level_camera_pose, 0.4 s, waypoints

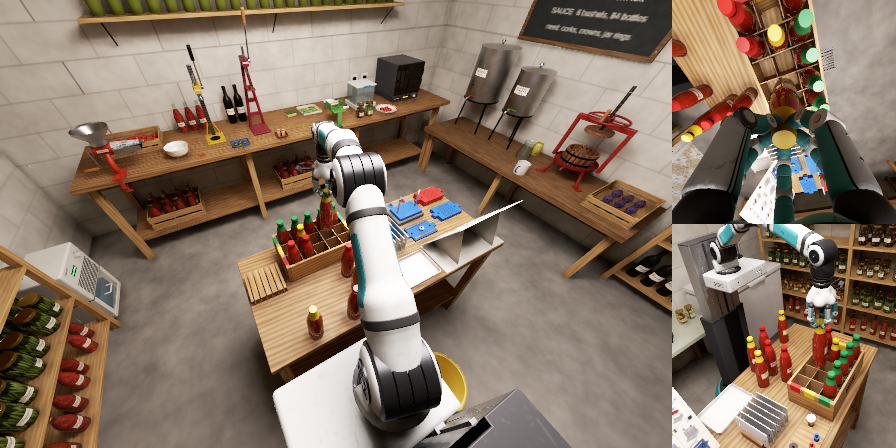R -41 624 788, 0 100 -1, 70 1 72, 21, tips 0 -19 146, 18 -6 146, 11 15 146, -10 15 146, -17 -6 146. Base. Camera 1010, 0 72 70, 100 0 0
R490656447500600499570501572021t500500500i500500500m500500500r500500500l500500500 B500500500

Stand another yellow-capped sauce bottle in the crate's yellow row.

R490655452500600500570500572006t500524485i468513475m478473475r520470474l534510475
